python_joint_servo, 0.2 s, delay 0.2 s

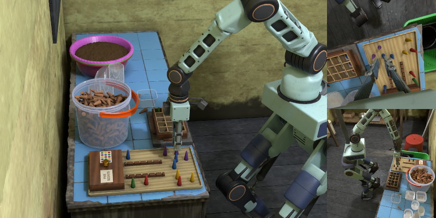R joints -11 44 -37 117 47 35 -37, 432 -139 84, 0 0 -100, 37 93 0, 20. Torso joints 264. Base. Camera 1174 1014 1109, -43 -72 -54, -87 49 3
arm.servo_j([-0.194, 0.766, -0.637, 2.046, 0.815, 0.605, -0.641])
arm.gripper.move(0.020)
torso.move(0.264)
base.move(0.000, 0.000, 0.000)

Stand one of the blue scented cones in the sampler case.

arm.servo_j([-0.189, 0.782, -0.616, 2.038, 0.832, 0.592, -0.642])
